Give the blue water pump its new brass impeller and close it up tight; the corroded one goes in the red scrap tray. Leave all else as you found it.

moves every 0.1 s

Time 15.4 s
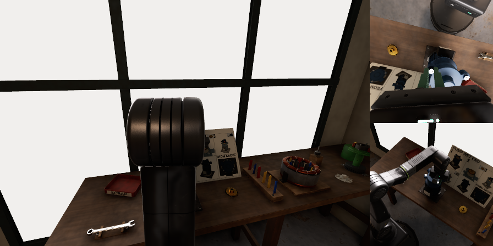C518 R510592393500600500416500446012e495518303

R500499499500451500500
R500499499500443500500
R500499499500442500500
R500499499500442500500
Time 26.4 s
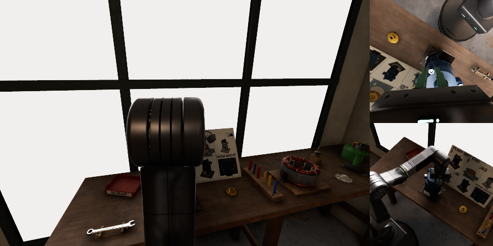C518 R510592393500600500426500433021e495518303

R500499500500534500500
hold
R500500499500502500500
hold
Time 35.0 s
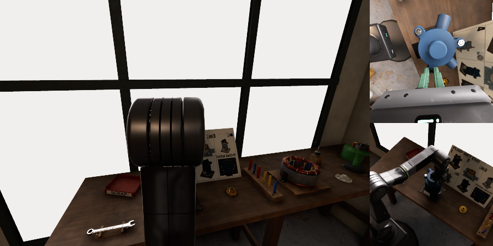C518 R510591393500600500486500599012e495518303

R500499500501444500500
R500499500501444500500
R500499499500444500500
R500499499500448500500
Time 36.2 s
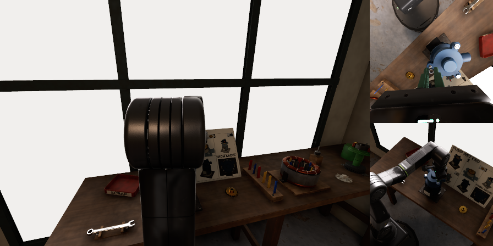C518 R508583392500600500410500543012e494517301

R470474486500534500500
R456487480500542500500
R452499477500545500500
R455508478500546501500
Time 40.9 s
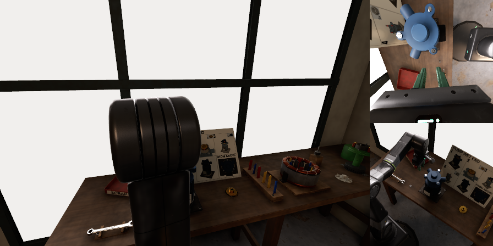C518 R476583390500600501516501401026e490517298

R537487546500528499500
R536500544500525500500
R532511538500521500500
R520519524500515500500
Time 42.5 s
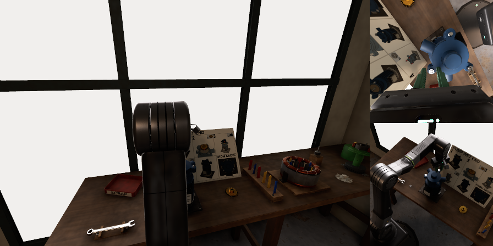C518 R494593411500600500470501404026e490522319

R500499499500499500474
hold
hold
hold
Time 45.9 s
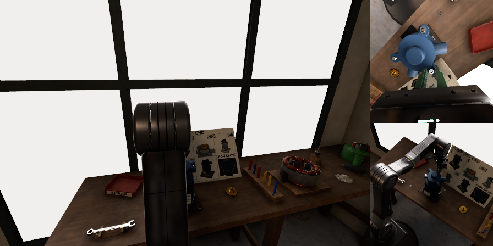C518 R494592411500600500407500537021e490522319

R500500499500524500500
R500500499501546500500
R500499499501556500500
R500499499500558500500
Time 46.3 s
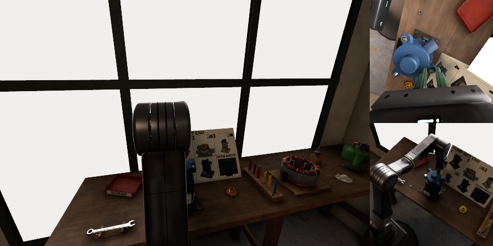C518 R494592411500600501442500581021e490522319

R500499499500558500500
R500499499500558500500
R500499499500558500500
R500500499500558500500
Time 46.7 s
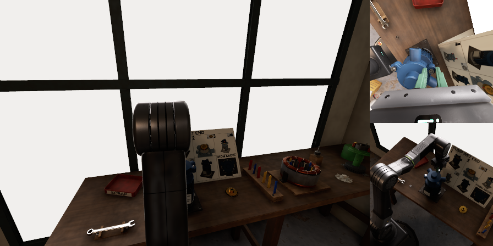C518 R494592411500600500525500597021e490522319

R500500499500559500500
R500499499501559500500
R500499499501558500500
R500499499500558501500
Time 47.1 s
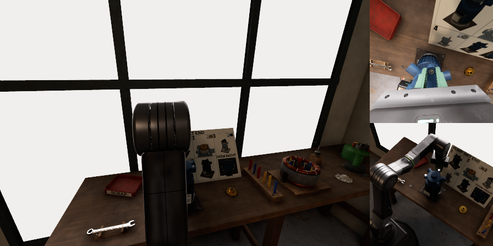C518 R494592411501600500590499543021e490522319

R500499499500558501500
R501499499500558500500
R500499499500558500500
R500500499500558500500
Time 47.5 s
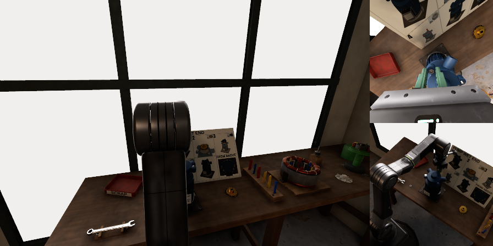C518 R494592411500600500591500458021e490522319

R500500499500558500500
R500499499501558500500
R500499499501558500500
R500499499500558500500
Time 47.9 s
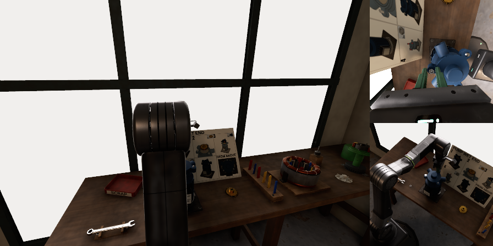C518 R494592411500600500527500404021e490522319

R500500499500558501500
R500500499501558500500
R500499499500558500500
R500499499500554500479
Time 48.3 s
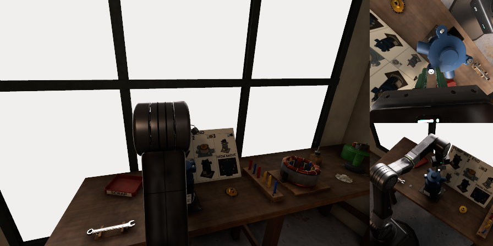C518 R493592411500600500444500417021e490522319

R501499499500534500500
R500499499501513500500
hold
hold
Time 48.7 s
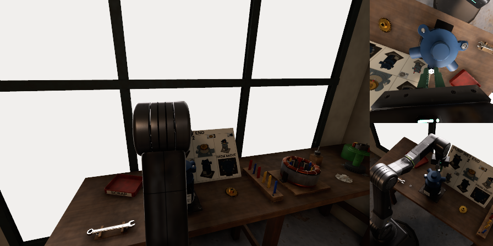C518 R494592411500600500421500439013e490522319

hold
hold
hold
R500499499500475500500
R500499499500451500500
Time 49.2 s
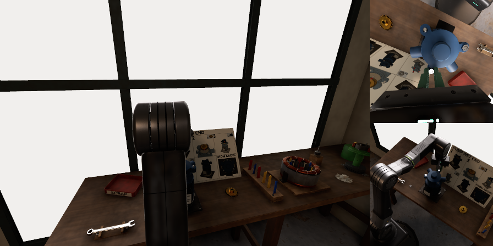C518 R494592411500600500431500428012e490522319

R500499499500443500500
R500499499500442500500
R500499499500442500500
R500499499500442499500
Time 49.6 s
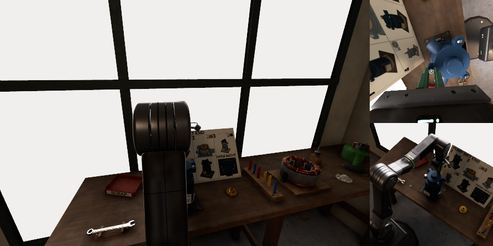C518 R493592411500600500510500400012e490522319

R500499499500442499500
R500499500500442500500
R500499500500442500500
R500499500500442500500
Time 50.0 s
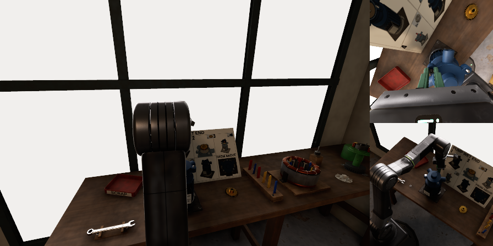C518 R494592411500600500582500443012e490522319

R500499500500442500500
R500499500500442500500
R500499500500442500500
R500499500500441500500
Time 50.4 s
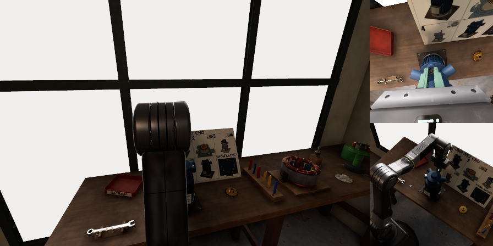C518 R494592411500600500596500527012e490522319

R500499500500441500500
R500499500500442500500
R500499500501442500500
R500499500501442500500
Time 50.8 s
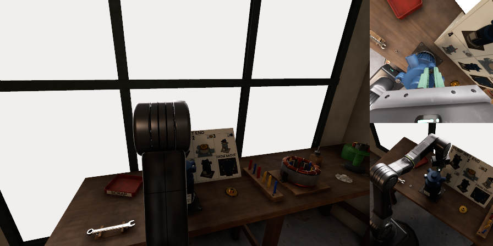C518 R494592411500600500541500591012e490522319

R500499500500442500500
R500499499500442500500
R500499499500442500500
R500499499500442500500
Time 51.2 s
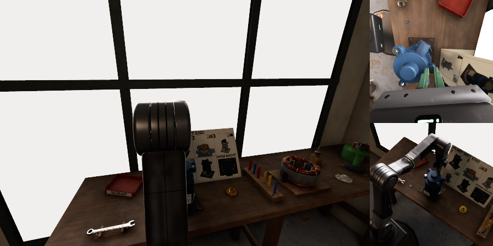C518 R494592411500600500457500590012e490522319

R500499499500442500500
R500499499500446500510
R500499499500466500509
R500499499501487500500
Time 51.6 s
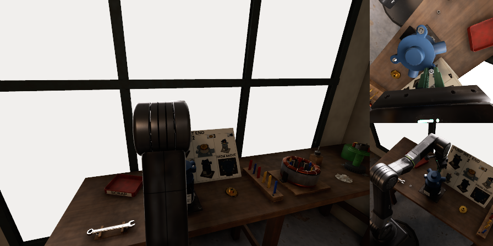C518 R494592411500600500408500539012e490522319

hold
hold
hold
R500499499500505500500
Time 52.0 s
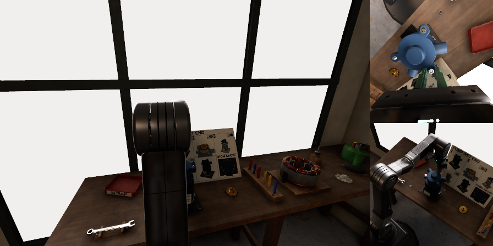C518 R494592411500600501407500537021e490522319

R500499499500525500500
R500500499500546500500
R500500499500556500500
R500499499500558500500
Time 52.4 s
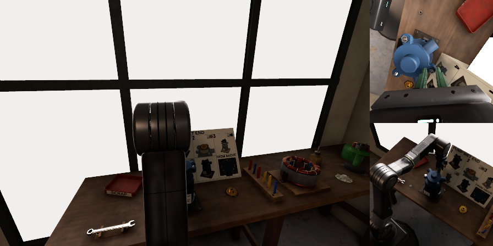C518 R494592411500600500442500582021e490522319

R500499499500558500500
R500499499500558500500
R500500499500558500500
R500500499501558500500
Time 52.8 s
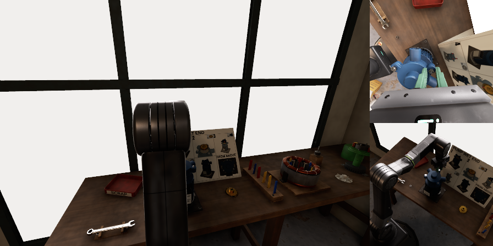C518 R494592411500600500525500597021e490522319

R500499499501558500500
R500499499500558501500
R500499499500558501500
R500499499500558500500
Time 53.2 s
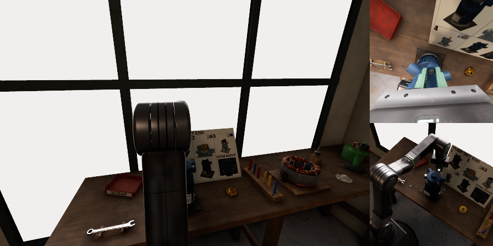C518 R494592411500600500590500543021e490522319

R500499499500558500500
R500500499500558500500
R500500499500558500500
R500499499500558500500
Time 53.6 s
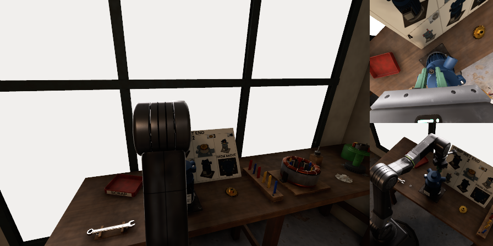C518 R493592411500600500591500459021e490522319

R500499499501559500500
R500499499501559500500
R500499499500558501500
R500499499500558501500
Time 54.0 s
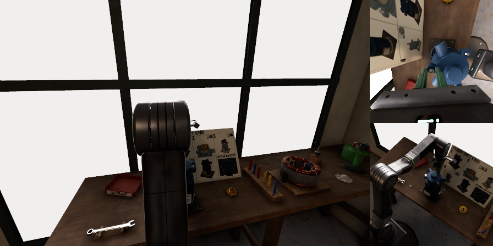C518 R493592411500600500527500404021e490522319

R501500499500558500500
R500500499500558500500
R500499499500558500500
R500499499501554500479
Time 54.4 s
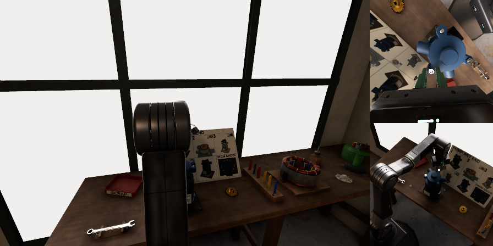C518 R494592411500600500443500418021e490522319

R500499499501534500500
R500499499500512500500
hold
hold
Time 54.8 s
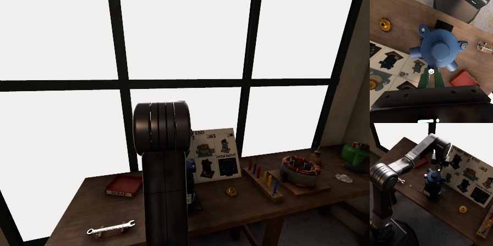C518 R494592411500600500421500438012e490522319

hold
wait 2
R500499499500476500500
R500499499500452500500
R500499499500443500500
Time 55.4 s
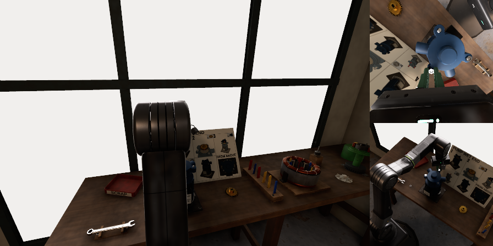C518 R494592411500600500457500410012e490522319

R500499499500442500500
R500499499500442500500
R500499499500442500500
R500499499500442500500
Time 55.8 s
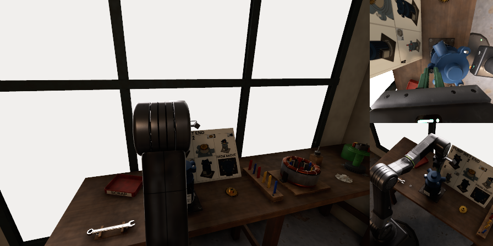C518 R493592411500600500541500409012e490522319

R500499499500442500500
R500499500500442500500
R500499500500442500500
R500499500500441500500
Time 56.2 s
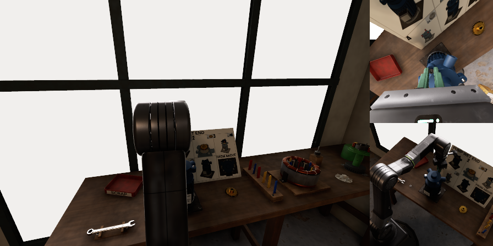C518 R494592411500600500596500473012e490522319

R500499500500441500500
R500499500501442500500
R500499500501442500500
R500499500500442500500
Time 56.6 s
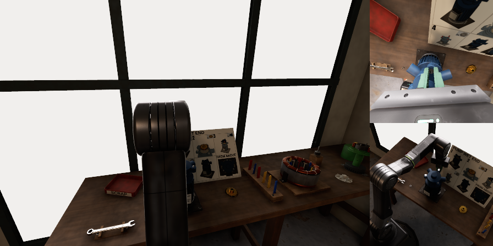C518 R494592411500600500582500557012e490522319

R500499500500442500500
R500499500501442500500
R500499500501442500500
R500499500500442500500
